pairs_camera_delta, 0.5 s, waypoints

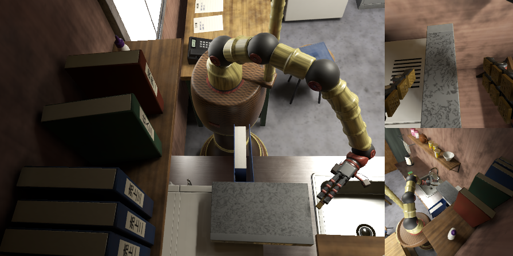R 494 284 1210, -69 69 -21, -20 -46 -86, 102. Camera 1586, -14 -45 -88

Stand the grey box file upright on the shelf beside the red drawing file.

position x=+9 y=+12 z=+15 rotation rx=+0.7 ry=-3.0 rz=+2.0
